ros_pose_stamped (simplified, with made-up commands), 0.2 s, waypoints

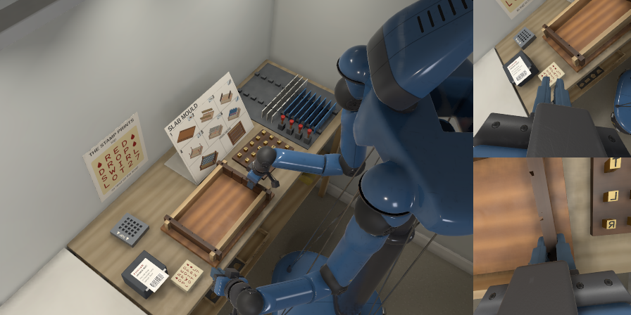R 366 -254 57, 19 -12 -97, -57 -82 -1, 18. L 488 222 242, 44 -65 -62, -88 -17 -45, 10. Base. Camera 436 804 1580, 0 -62 -79, -100 -2 2
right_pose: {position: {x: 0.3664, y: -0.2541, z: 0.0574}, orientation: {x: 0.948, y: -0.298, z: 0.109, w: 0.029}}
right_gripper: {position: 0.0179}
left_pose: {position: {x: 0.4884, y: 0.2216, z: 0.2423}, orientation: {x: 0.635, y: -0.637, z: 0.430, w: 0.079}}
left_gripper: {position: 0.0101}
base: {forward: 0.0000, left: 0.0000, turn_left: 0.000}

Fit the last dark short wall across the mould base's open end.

right_pose: {position: {x: 0.3658, y: -0.2535, z: 0.0562}, orientation: {x: 0.948, y: -0.298, z: 0.109, w: 0.029}}
right_gripper: {position: 0.0319}
left_pose: {position: {x: 0.4887, y: 0.2216, z: 0.2421}, orientation: {x: 0.635, y: -0.637, z: 0.430, w: 0.079}}
base: {forward: 0.0000, left: 0.0001, turn_left: 0.000}
